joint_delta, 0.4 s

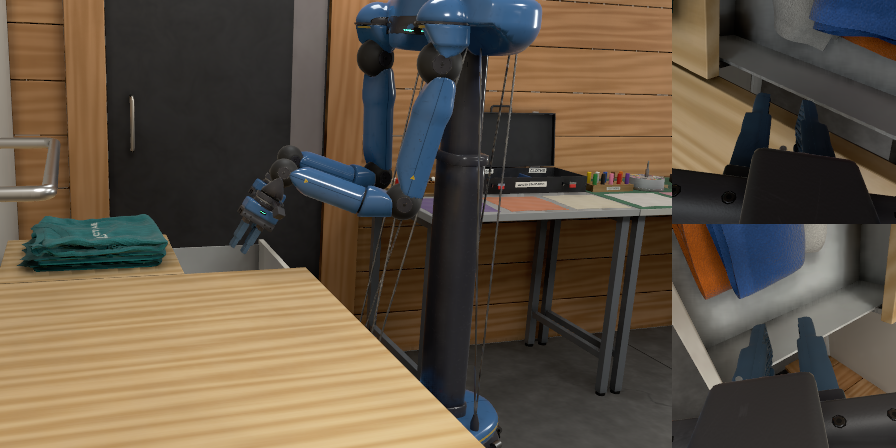R joints -12 -10 119 -6 -78 -78, 474 -157 855, 52 0 -85, 85 0 52, 24. L joints -19 5 103 -10 -78 -71, 558 89 854, 52 0 -86, -86 0 -52, 24. Torso joints 677. Base. Camera 974 1996 1384, -33 -92 -23, -94 33 4

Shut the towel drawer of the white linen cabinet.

R510488511504503491500 L499499501499499501500 B507505500
